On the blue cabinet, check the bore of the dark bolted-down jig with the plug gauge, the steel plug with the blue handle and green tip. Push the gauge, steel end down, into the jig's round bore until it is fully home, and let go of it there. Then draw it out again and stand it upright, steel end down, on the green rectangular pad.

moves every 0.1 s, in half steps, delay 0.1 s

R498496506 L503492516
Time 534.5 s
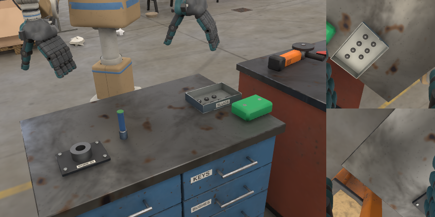C530 R378603518500600499595500470156t500404681i543593684m514593684r486593684l457593684e363562597 L519591538500600500405500530157t500597680i543407683m514407683r486407683l457407683e546504616

L501492515
L496496513499500504500
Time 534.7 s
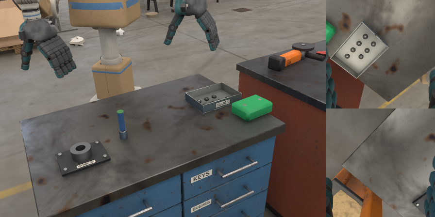C530 R378603518500600499595500470156t500404681i543593684m514593684r486593684l457593684e363562597 L519591538500600500405500530157t500597680i543407683m514407683r486407683l457407683e546504616

L485502512497498508500
L473506510496498513500
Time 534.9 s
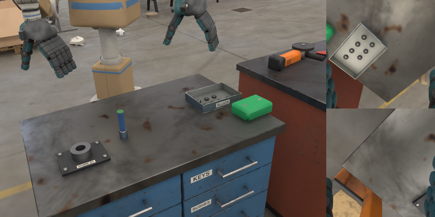C530 R378603518500600499595500470156t500404681i543593684m514593684r486593684l457593684e363561597 L518592538497600499405498530157t500597680i543407683m514407683r486407683l457407683e547506616

L460510506494496519500
L448512504492494525500
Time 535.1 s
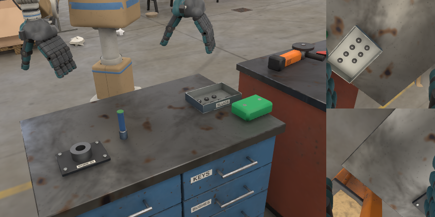C530 R378603518500600499595500470156t500404681i543593684m514593684r486593684l457593684e363561597 L515593538493600498405494529157t500597680i543407683m514407683r486407683l457407683e547507616

L434512501492494531500
L425510496491492535500
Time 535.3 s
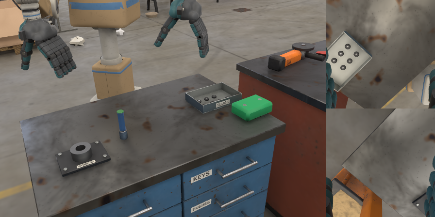C530 R378603518500600499595500470156t500404681i543593684m514593684r486593684l457593684e363561597 L506595536480598495405482527157t500597680i543407683m514407683r486407683l457407683e549511616

L414508493489488540500
L406500490489486547500
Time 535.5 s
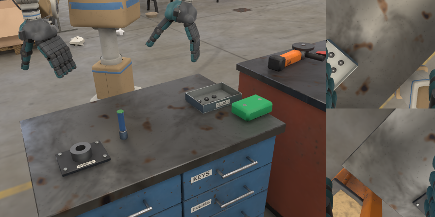C530 R378603518500600499595500470156t500404681i543593684m514593684r486593684l457593684e363561597 L499597535470595492407473525157t500597680i543407683m514407683r486407683l457407683e550514617

L399490486489484551500
L394480482490480556500
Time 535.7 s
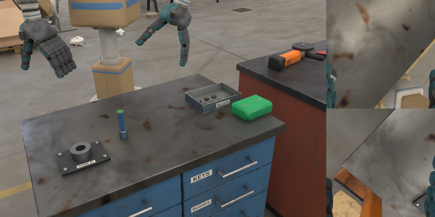C530 R378603518500600499595500470156t500404681i543593684m514593684r486593684l457593684e363561597 L489597533455588487412458521157t500597680i543407683m514407683r486407683l457407683e551519617

L392470477491476560500
L397458472491472565500
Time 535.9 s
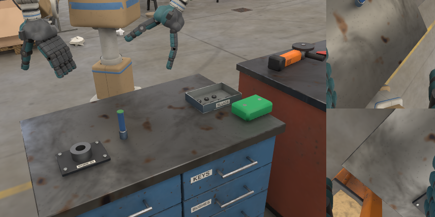C530 R378603518500600499595500470156t500404681i543593684m514593684r486593684l457593684e363561597 L477595530439577480421441516157t500597680i543407683m514407683r486407683l457407683e552526618

L403446468494468568500
L417436464498466571500
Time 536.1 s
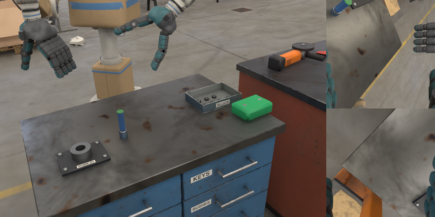C530 R378603518500600499595500470156t500404681i543593684m514593684r486593684l457593684e363561597 L463589526422555469440420508157t500597680i543407683m514407683r486407683l457407683e552540620

L431430460501462572500
L447426457505460573500
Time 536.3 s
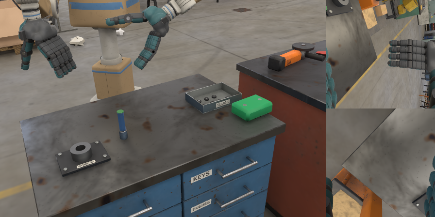C530 R378603518500600499595500470156t500404681i543593684m514593684r486593684l457593684e363561597 L457583522416539462457410503157t500597680i543407683m514407683r486407683l457407683e552545621

L464426455511458575500
L486434453515456577500
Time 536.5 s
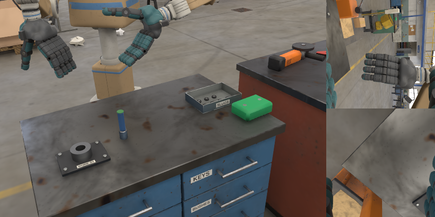C530 R378603518500600499595500470156t500404681i543593684m514593684r486593684l457593684e363561597 L451573515416513447490401492157t500597680i543407683m514407683r486407683l457407683e548561623

L502448454521454576500
L517464455527454578500
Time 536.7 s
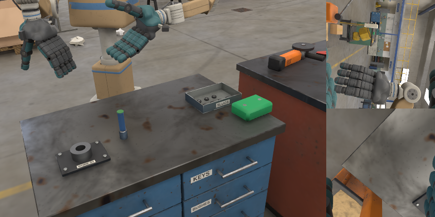C530 R378603518500600499595500470156t500404681i543593684m514593684r486593684l457593684e363561597 L451568510425495434519403485157t500597680i543407683m514407683r486407683l457407683e544572625

L526484460532458576500
L531508464538460576500
